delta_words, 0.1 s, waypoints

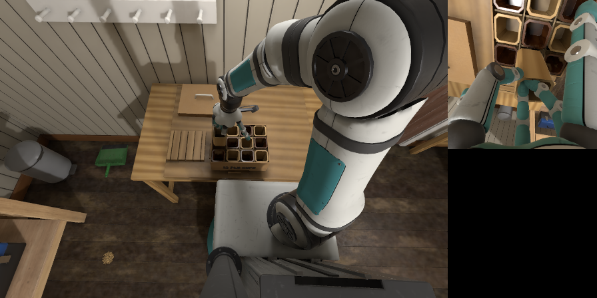R 6 675 413, -7 99 8, -71 1 -70, 6, tips 0 -11 145, 98 -32 142, 6 10 144, -5 10 145, -89 -29 145. Base. Camera 902, 0 91 42, 100 0 0

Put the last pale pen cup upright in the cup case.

R left 8 down 19 near 1 ccw 1 tipleft 1 close 6t500512493i502499499m494491494r505491494l500500500 B500500500
